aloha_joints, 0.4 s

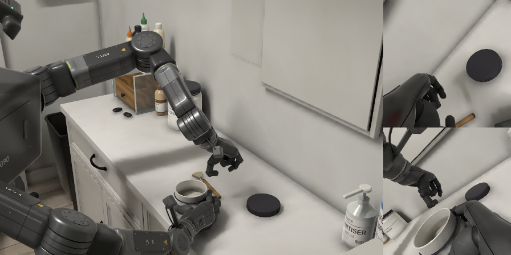R joints 80 6 -115 61 44 32 112, 502 199 48, -46 86 -20, 87 49 10, 96, tips 13 -13 122, 23 101 126, 4 99 126, -13 97 122, -28 104 102. L joints 115 39 -125 96 -117 80 -79, 567 303 81, -11 14 -98, -74 -67 -1, 21, tips 16 -21 107, 17 -70 108, 6 -43 75, -10 -40 66, -22 -39 59. Torso joints 192. Camera 780 -892 811, -22 87 -43, 97 24 -1
[2.001, 0.678, -2.180, 1.675, -2.039, 1.393, -1.376, 0.21, 0.016, -0.021, 0.107, 0.017, -0.070, 0.108, 0.006, -0.043, 0.075, -0.010, -0.040, 0.066, -0.022, -0.039, 0.059, 1.388, 0.099, -1.999, 1.062, 0.776, 0.560, 1.953, 1.00, 0.013, -0.013, 0.122, 0.023, 0.101, 0.126, 0.004, 0.099, 0.126, -0.013, 0.097, 0.122, -0.028, 0.104, 0.102, 0.192]

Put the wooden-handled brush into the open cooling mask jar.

[1.985, 0.708, -2.202, 1.738, -2.082, 1.382, -1.369, 0.17, 0.016, -0.024, 0.106, 0.017, -0.066, 0.107, 0.007, -0.043, 0.075, -0.010, -0.040, 0.066, -0.021, -0.039, 0.059, 1.379, 0.097, -1.996, 1.053, 0.774, 0.571, 1.945, 0.86, 0.011, 0.043, 0.122, 0.020, 0.074, 0.129, 0.006, 0.083, 0.126, -0.012, 0.097, 0.122, -0.028, 0.104, 0.102, 0.192]
